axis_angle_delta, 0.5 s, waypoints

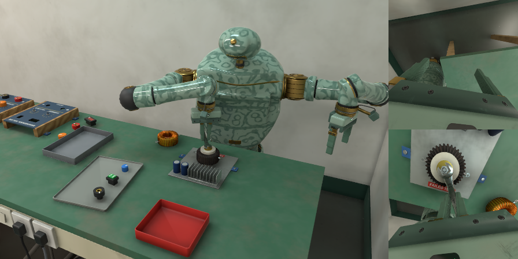R 420 -115 83, 0 0 -100, 26 -97 0, 13. L 500 358 135, 1 -1 -100, 79 -61 1, 110. Base. Camera 1553 12 694, -88 -13 -45, -15 99 0

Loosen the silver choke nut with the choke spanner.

right position: 1.2 -2.0 0.0; rotation: -0.02 0.00 1.00 21.2; gripper: 0.0
left position: 0.0 0.0 0.0
base: 0.0 0.0 0.0
